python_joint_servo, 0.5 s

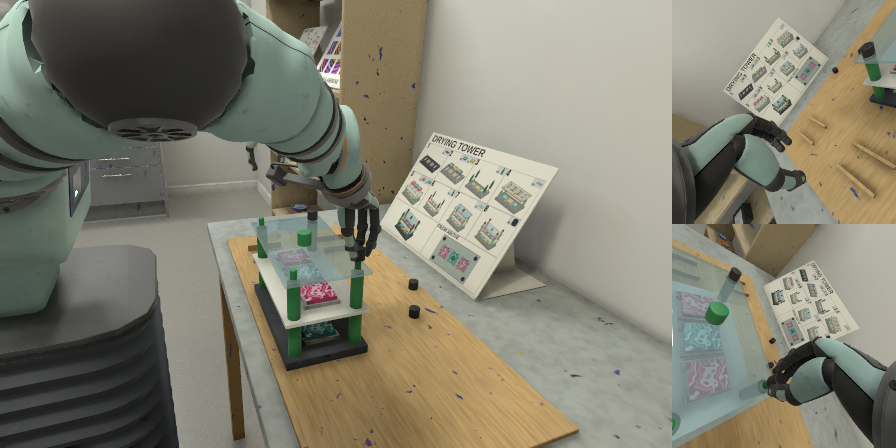R joints 107 85 -103 126 85 -44 52, 474 -206 187, 2 -1 -100, 84 54 1, 11, tips 12 28 105, 20 52 105, 5 52 106. L joints 88 92 -75 137 86 -71 84, 438 234 211, 1 0 -100, -98 19 -1, 37, tips 12 -14 104, 20 -64 105, 5 -64 105. Torso joints 230. Base. Camera 228 -714 450, 35 86 -37, 93 -37 3
right.servo_j([1.862, 1.489, -1.790, 2.193, 1.478, -0.774, 0.903])
right.gripper.move(0.011)
right.move_thumb(0.012, 0.028, 0.105)
right.move_index(0.020, 0.052, 0.105)
right.move_middle(0.005, 0.052, 0.106)
left.servo_j([1.530, 1.614, -1.301, 2.387, 1.497, -1.238, 1.468])
left.gripper.move(0.037)
left.move_thumb(0.012, -0.014, 0.104)
left.move_index(0.020, -0.064, 0.105)
left.move_middle(0.005, -0.064, 0.105)
torso.move(0.230)
base.move(0.000, 0.000, 0.000)

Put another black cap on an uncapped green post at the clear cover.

right.servo_j([1.827, 1.476, -1.792, 2.191, 1.418, -0.755, 0.933])
right.gripper.move(0.000)
right.move_thumb(0.013, 0.042, 0.100)
right.move_index(0.019, 0.045, 0.103)
right.move_middle(0.005, 0.045, 0.103)
left.move_index(0.020, -0.063, 0.105)
